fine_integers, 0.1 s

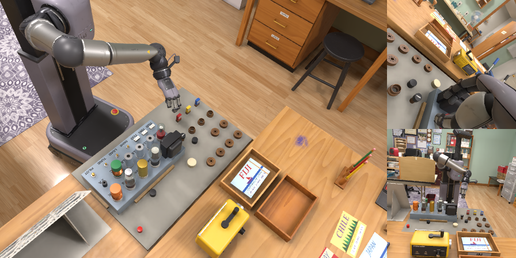R 561 -89 173, 10 -7 -99, 83 -54 12, 26, tips 13 20 104, 20 58 105, 5 59 105, -8 34 56. Base. Camera 864 -747 1089, -17 54 -82, 89 44 11
56065,-8937,17318,26613,14478,812,2587,1252,1997,10428,1960,5819,10508,530,5870,10535,-840,3365,5560,0,0,0

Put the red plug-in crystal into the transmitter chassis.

56477,-4381,12811,24798,16738,1442,2611,1257,1987,10403,1972,5880,10521,529,5841,10532,-840,3366,5593,9,13,1
